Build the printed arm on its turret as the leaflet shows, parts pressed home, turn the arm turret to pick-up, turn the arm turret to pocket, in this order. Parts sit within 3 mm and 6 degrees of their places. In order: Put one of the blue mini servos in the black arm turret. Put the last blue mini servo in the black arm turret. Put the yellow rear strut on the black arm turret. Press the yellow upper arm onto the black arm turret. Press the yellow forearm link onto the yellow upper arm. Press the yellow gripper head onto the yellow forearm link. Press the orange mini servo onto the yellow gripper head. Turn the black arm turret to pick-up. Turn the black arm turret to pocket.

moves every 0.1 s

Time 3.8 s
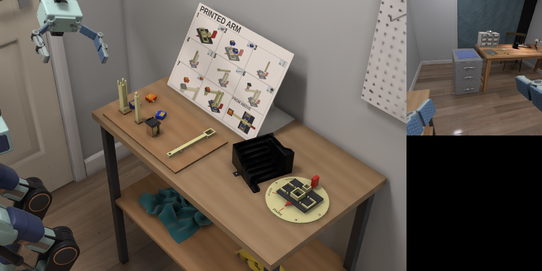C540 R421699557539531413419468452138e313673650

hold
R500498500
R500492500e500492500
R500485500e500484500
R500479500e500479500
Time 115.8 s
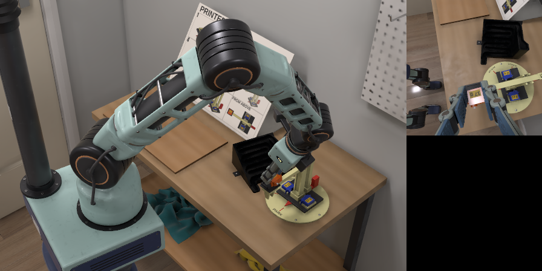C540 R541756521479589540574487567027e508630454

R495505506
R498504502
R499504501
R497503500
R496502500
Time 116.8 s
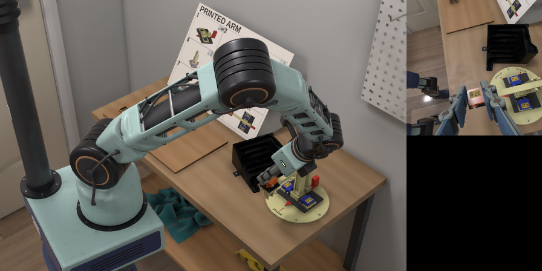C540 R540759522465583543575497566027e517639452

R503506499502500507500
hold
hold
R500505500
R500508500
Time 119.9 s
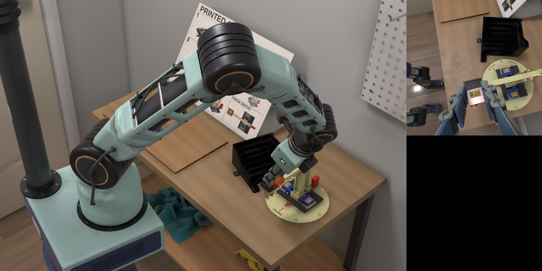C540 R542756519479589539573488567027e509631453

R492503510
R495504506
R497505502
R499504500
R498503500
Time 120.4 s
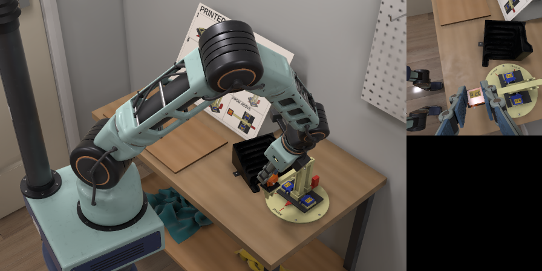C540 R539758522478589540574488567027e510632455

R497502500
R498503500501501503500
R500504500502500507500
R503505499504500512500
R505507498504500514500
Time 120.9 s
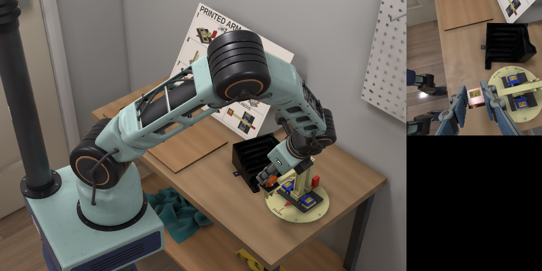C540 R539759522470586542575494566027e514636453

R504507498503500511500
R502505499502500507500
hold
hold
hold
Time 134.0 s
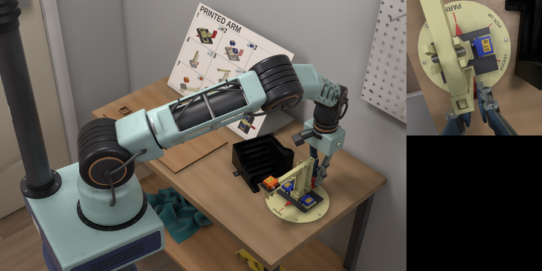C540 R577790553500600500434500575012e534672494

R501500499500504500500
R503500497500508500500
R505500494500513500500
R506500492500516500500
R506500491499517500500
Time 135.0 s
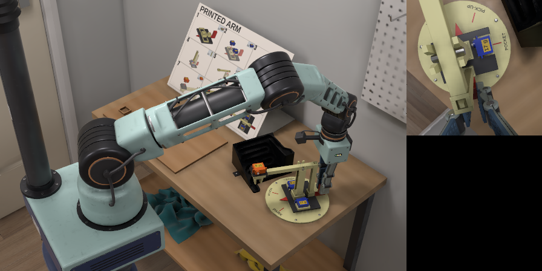C540 R581790545500600500481500598012e533669492

R502499490499517500500e499496497
R501499489500518500500
R501499489499517500500
R500499490499517500500
R499499490499517500500
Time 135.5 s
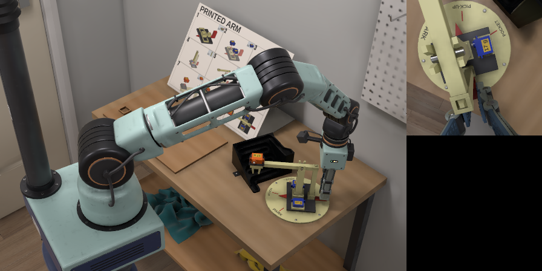C540 R581790539500600501513499599012e533666491

R499499490499517500500
R499499492499513500500
R499499494499510500500
hold
R500499499
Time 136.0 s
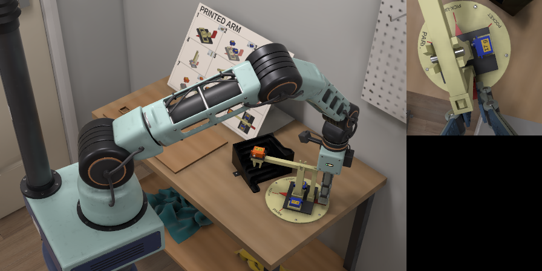C540 R580791536500600501531500595012e532663490

hold
hold
R500499500500500500510
R500499500500500500508
hold
R500501500
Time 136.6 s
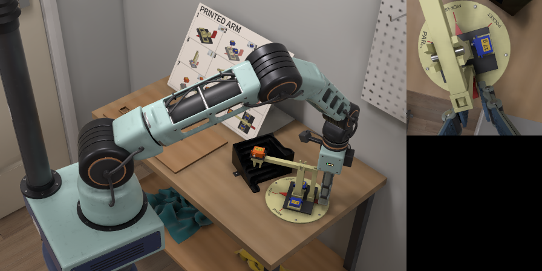C540 R580790536500600501531500595020e532663490

hold
hold
hold
R499500500500500500480
hold
hold
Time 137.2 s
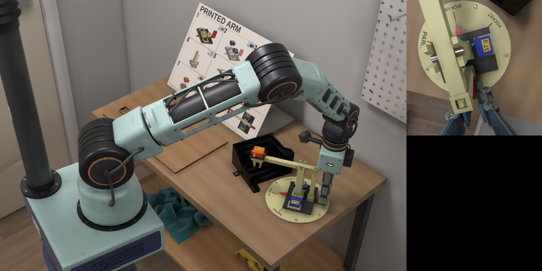C540 R580790536500600500531500595012e532663490

hold
R500500500500501500500
R499500498500504500500
R498501496500507500500
R497501493499512500500
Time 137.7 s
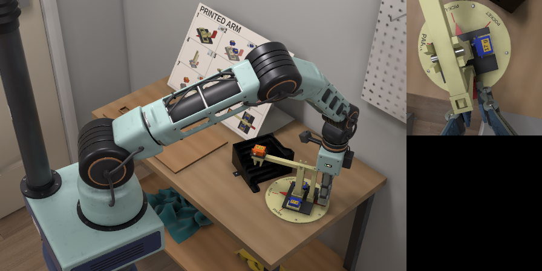C540 R580790535500600500538500592012e531663490

R496501491499516500500
R495501490499517500500
R494501491499517500500
R493500491499517500500e497493499
R493500492499517500500
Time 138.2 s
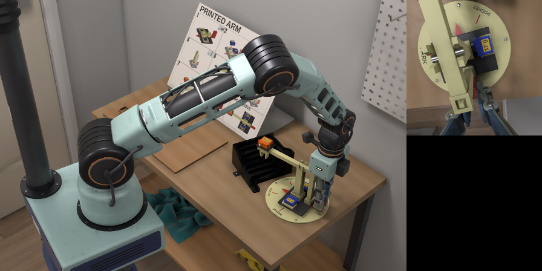C540 R577790530500600501566499575012e529659490

R492500492499517500500
R492500492499518500500
R492500493499517500500
R491500494499517500500
R491500494499517500500
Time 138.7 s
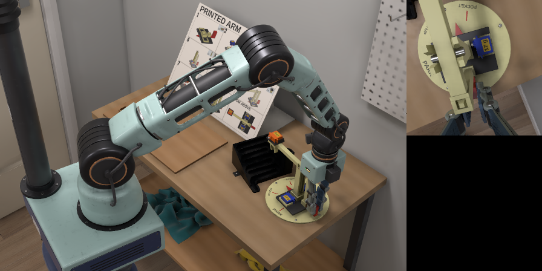C540 R572791526500600501587499550012e527654491

R491500495499517500500
R491500495499517501500
R491500496499516501500
R492500497499514500500
R494500498499510500500
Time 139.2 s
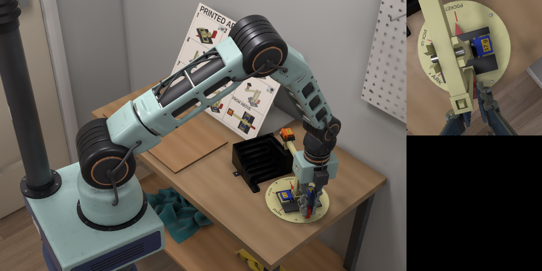C540 R567791524501600501597499523012e524651494

R497500499499505501500
R499500499
hold
hold
R500500499500500500540
R500500499500500500540
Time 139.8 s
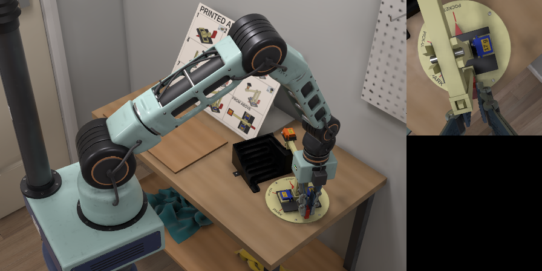C540 R567791524500600500598500520012e523650495

R500500499500500500540
R500500501500500500540
R500500501500500500530
hold
hold
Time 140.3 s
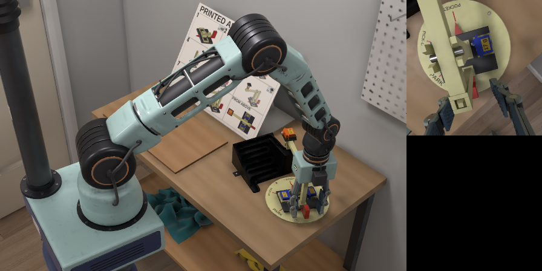C540 R567791524500600500598500520060e523650495

hold
R500495499
R500486497
R501475495
R502466493e489479486
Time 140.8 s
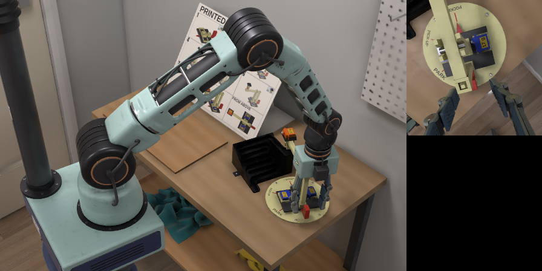C540 R567783523500600500598499520060e521646493

R502460491e486477483
R503458489e484476484
R503458490e483478486
R502461490e484480488
R501467491e486485490
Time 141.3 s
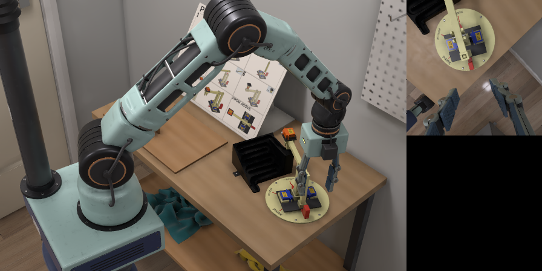C540 R568761517501600500598499520060e512634485

R501475494e490489493
R501486496
R501494498
hold
hold
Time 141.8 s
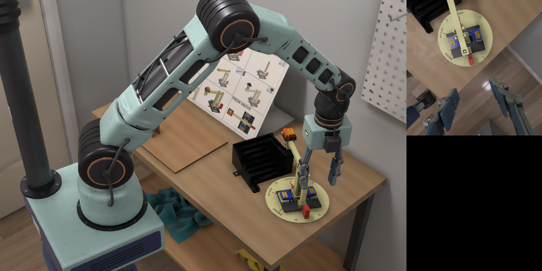C540 R568756516500600500598500520060e509630483

hold
hold
hold
hold
hold
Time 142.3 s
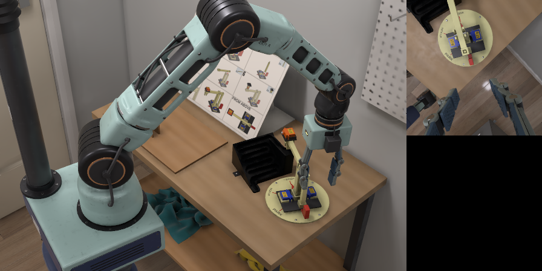C540 R568756516500600500598500520060e509630483

done
